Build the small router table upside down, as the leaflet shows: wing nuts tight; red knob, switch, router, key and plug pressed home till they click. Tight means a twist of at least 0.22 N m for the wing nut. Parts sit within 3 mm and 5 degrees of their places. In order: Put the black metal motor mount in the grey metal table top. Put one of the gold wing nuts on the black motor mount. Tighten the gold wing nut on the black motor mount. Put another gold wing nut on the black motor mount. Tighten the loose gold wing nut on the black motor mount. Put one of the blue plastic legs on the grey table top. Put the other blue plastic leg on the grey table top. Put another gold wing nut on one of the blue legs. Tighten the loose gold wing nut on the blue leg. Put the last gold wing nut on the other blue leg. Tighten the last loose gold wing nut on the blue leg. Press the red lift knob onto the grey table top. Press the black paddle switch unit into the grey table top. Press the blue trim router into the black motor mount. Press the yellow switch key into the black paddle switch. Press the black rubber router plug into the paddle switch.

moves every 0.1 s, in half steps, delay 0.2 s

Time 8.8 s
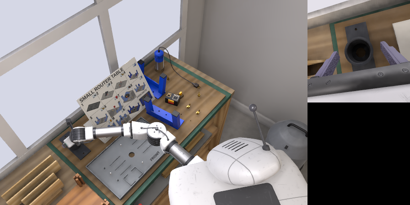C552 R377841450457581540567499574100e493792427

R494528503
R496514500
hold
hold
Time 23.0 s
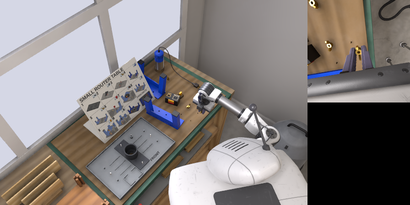C552 R556839488501597526581514443014e624797417

R423482428541476499500
R413488430522474500500e492514511
R408492429506472501500
R406496430498472499500
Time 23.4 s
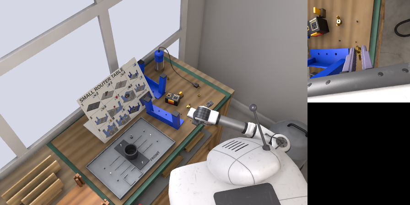C552 R541834472494585552589528465014e628798412

R405494432496472498500
R402496433496470500500
R401498435495470502500
R401500435495470502500
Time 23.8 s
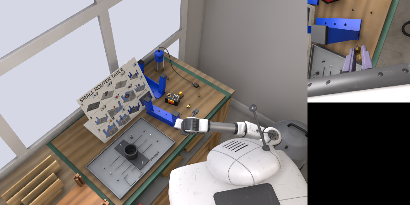C552 R523833459485586549595527482014e622797420

R402500433495470502500
R404502429487472495500
R407504427477474488500
R408506425467474481500
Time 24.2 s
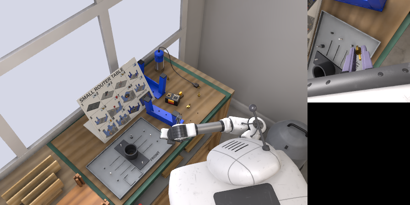C552 R502833444475588541596527502014e607795433

R412508422464476474500
R419512422464478470500
R428518426468482470500
R448530444478486477500
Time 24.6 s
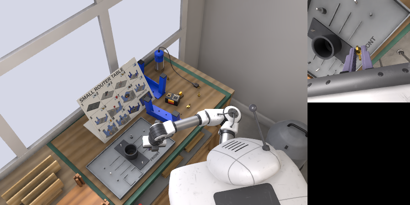C552 R481835426488599512598510516014e572789448

R471542465488490485500e435524507
R488540485
R497530496
R500516500500500500500
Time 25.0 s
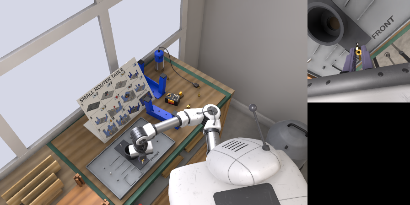C552 R474842417501600500597499523014e557791450

hold
hold
hold
R501506503
R499514506
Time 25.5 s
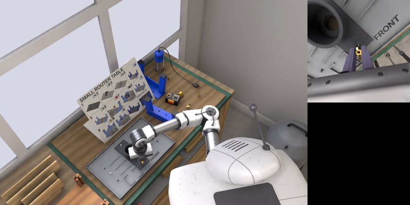C552 R473845417501600500597499523014e556794450

R498516504497502501500
R499514502497506501500
R500510500500524500500
R500504500502546501500
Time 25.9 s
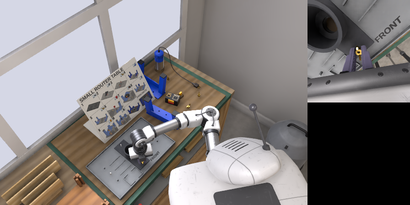C552 R473848418500600499598500521014e557795451

R499502502502556501500
R502500501500554500500
R502500501500536500500
hold
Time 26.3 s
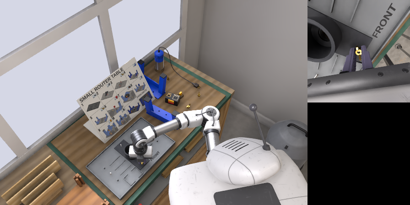C552 R473848418500600499600500490014e557795450

hold
hold
R499500502501500498528
hold
R501500503500500500500
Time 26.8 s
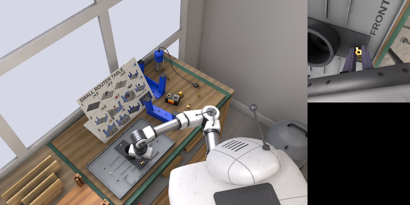C552 R473848418500600499598500479014e557794450

hold
hold
R500500500
hold
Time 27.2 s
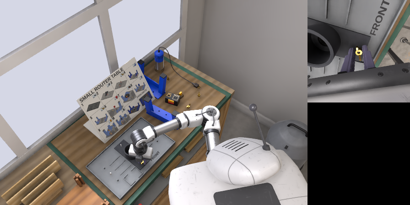C552 R473848418500600499598500479026e557794450

hold
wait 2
R511490497
R522480496
R525484513
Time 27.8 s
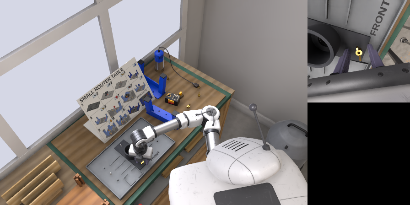C552 R474848418500600499598500479042e558794450

R521494529
R528500524
R538502502e539510495
R533502481
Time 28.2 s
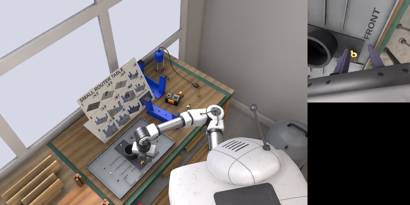C552 R478845421500600500598500479042e563793450

R518502466
R499500454
R484500449
R471500465
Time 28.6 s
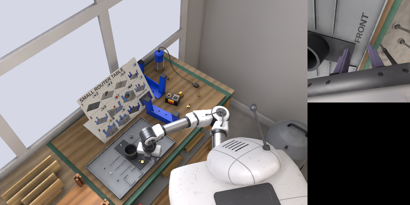C552 R484845418500600500598500479042e568794449

R463500489
R467502512
R475502526
R493500544
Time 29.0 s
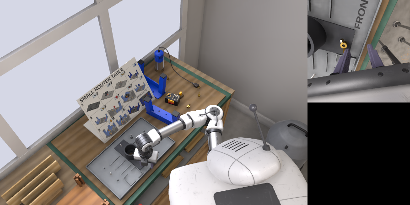C552 R479845412501600500598499479041e560793450

R510500555
R524500544
R534500518e540512496
R536500496e534506495
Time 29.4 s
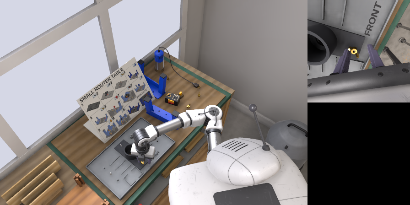C552 R477846419501600499598499480042e561793450

R531502484e522504496
R514500460
R494500443
R478500452
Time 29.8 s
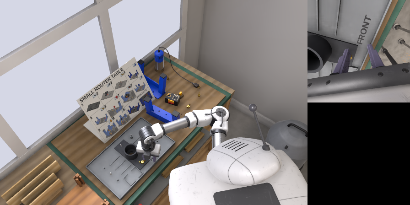C552 R484846419500600499598500479042e568794449

R471500474
R465500498
R466500514
R480500535
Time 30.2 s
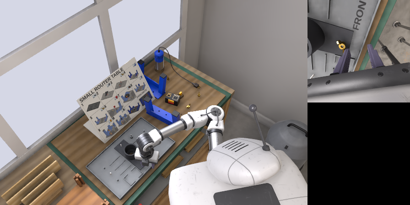C552 R480846411500600500598499479042e561793450

R498502551
R514502550
R525500534
R535500511
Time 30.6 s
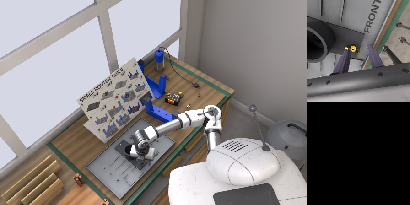C552 R476846417501600499598499480042e560793450

R538500493
R526500471
R508500455e486506502
R491502452e469504504
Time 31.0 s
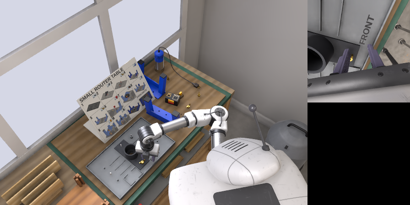C552 R482846421500600499598500479042e568793449

R481502459
R468500479
R459500501
R468500522
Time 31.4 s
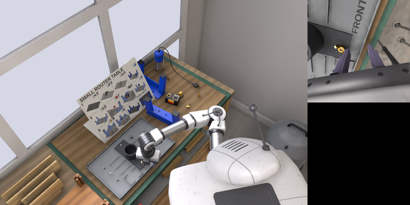C552 R481846411500600500598500479042e561793450

R485500537
R503500547
R517500550
R531500532
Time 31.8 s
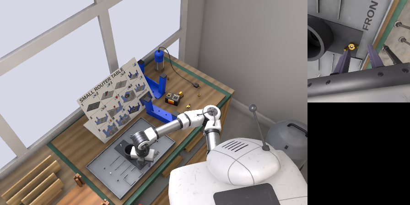C552 R476846415501600499598499480042e559793450

R540500505
R533500484
R520502470
R503502456e483506502
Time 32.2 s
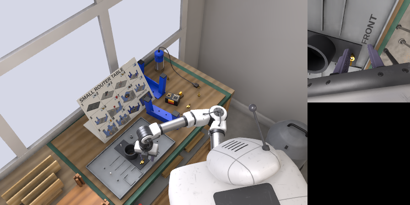C552 R481846421500600499598500479042e567793450

R487500448
R473500461
R466500487
R469500508
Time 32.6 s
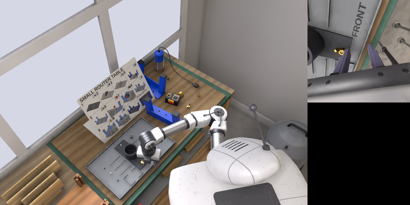C552 R483846413500600499598500479042e565794450

R472500519500492500500
R478502525500458500500
R483504523499420502500
R487506520499400502500
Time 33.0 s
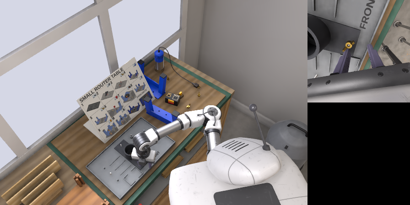C552 R476846414501600500599499485042e557793450

R492508516502394501500
R495510509502394501500e497516501
R498508504500402500460
R500506500500430500460
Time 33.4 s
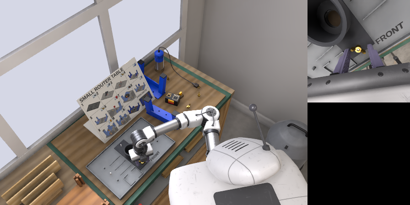C552 R474848417501600500588500547042e557795450

R500504500500458500460
R500502500500482500500
hold
R500500500500500500472
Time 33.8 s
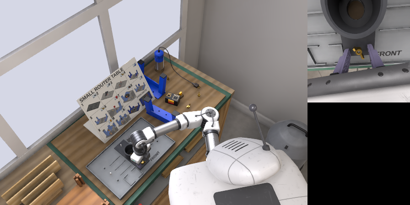C552 R473849418501600500552500586042e557797451

hold
hold
hold
R500500500500546500500
R500500500500592500500
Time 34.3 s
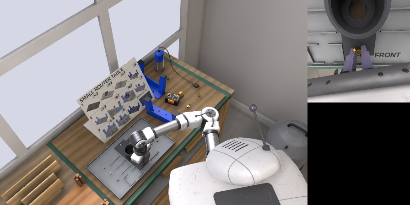C552 R473849418501600500550500587013e557797451

R500500500500610500500e502500501
R500500500500612500500
R500500500500612500500
R500500500500612500500
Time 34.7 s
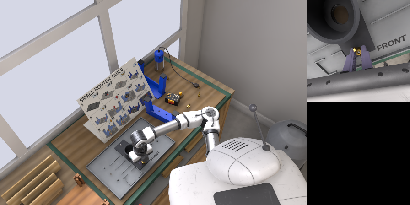C552 R473849418501600500587500549013e557796451

R500498500500612500500e500500500
R500498500500604500500
R500498500500566500500
R500498500500526500500
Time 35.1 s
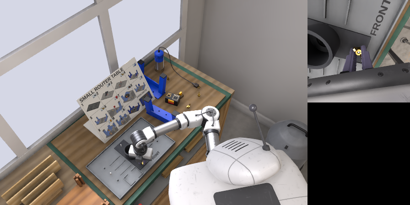C552 R473849418500600499592500460013e557795451

hold
hold
hold
hold
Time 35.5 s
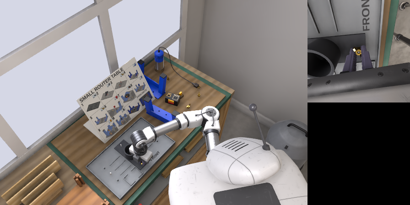C552 R473849418500600499583499444013e557795451

hold
hold
hold
R500496500500502500517
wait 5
R500502500
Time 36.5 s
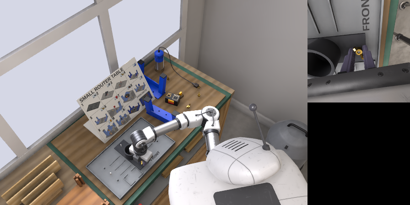C552 R473849418500600500582500443030e557795451

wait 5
R500502500
hold
hold
hold
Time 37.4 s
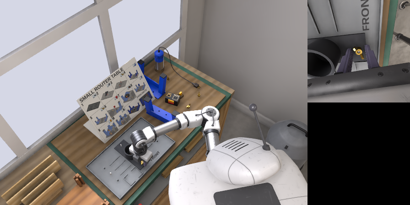C552 R473849418500600499582499443030e557795450

R502470501502500501500
R507440508504500505500
R523434534511502513500
R539446559520502522497
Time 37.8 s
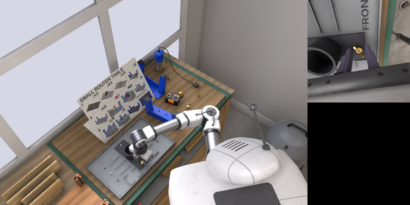C552 R474843419499600501582502443030e558792450

R550456569525502526500
R555462567528502524500
R557464564532504521500e604506469
R558464562533504519500e596508462
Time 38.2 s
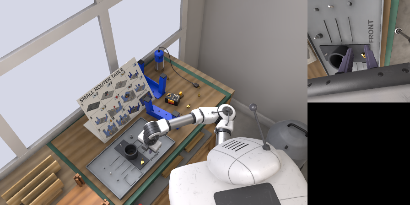C552 R484833432482597518579525444027e580788446

R563464565531504514500
R569462566529506506500
R577462565521508499500
R583462566513508493500
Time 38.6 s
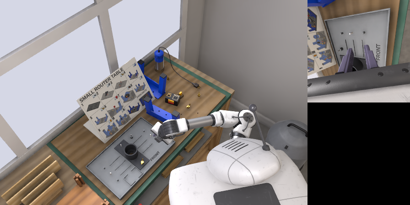C552 R495826444473588538574544449027e596790440

R586464570508508489500
R583466570506508488500
R582472572506508489500
R579478577507506490500
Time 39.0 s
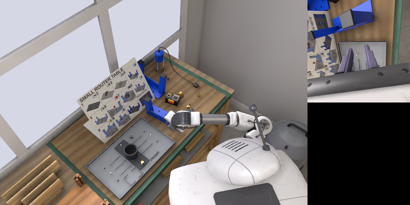C552 R513818458480586547573545449027e611787430

R575490585507506490500
R569502588505508491500
R557518589496506491500
R544532584484504492500
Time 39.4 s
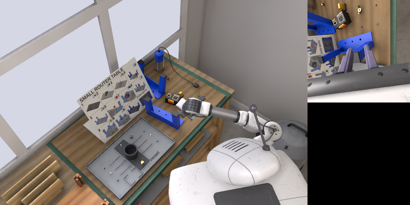C552 R531814478489585552574542447027e620787421

R526544575474504493500
R514550564467504494500
R509552557464502495500
R506552553462502496500
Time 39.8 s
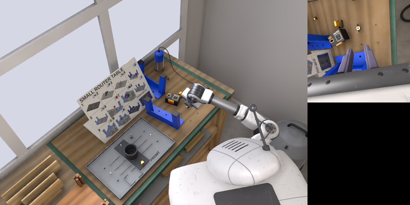C552 R538823495496593537574528439027e615788426

R505552550463502497500
R504554549466502496500
R505554543472502497500
R503552533479502498500
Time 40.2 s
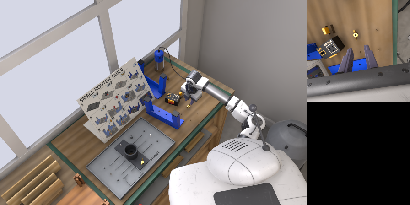C552 R540833505498599513574510434027e606790434

R502542517488502498500
R500530504
R502514501
R500504500502500501500
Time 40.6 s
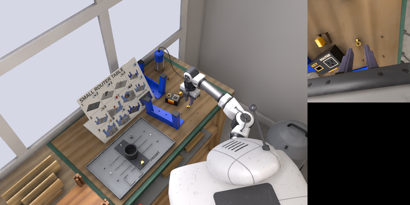C552 R540843510500600499573499432027e595793441

R500500500
hold
R500504500
R499524502500498500500
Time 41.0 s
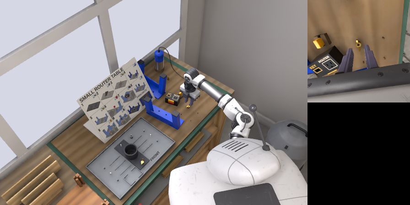C552 R540844510500600499573500432027e595795440

R499546502501496498500
R499546502
R500530500500498500473
R502514501
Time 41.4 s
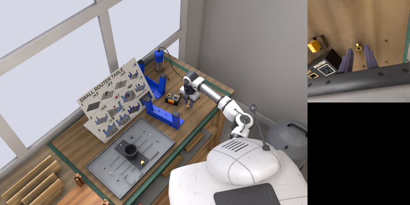C552 R540851511501600500575499433027e595797440

R502506501
R500502500
hold
hold
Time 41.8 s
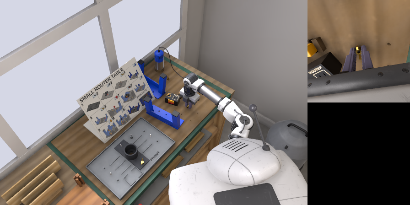C552 R540853511501600500575499434014e596799440

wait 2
R498474499502500501500
R495444497506498501500
R481420493521492502500
R464412486535486502500e533468481
R449416478546484504500
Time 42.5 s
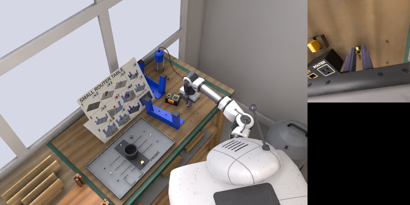C552 R539846510500600504576502435014e598794439

R434426470551482506500
R423442462552480509500
R415454456547478509500
R411468451533476506500
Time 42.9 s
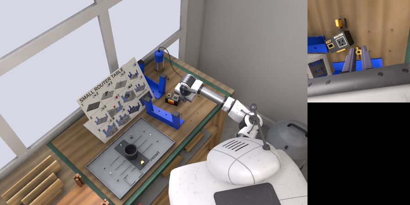C552 R527829505494593537583526450014e606789434

R407478445519476503500
R407488440506474501500
R408494438501474498500
R408498438499474497500
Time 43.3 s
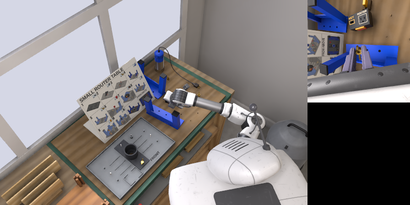C552 R507822493482582554588538472014e602788436

R406502437501474498500
R409506437501474498500
R409508437498474499500
R408510438498474499500
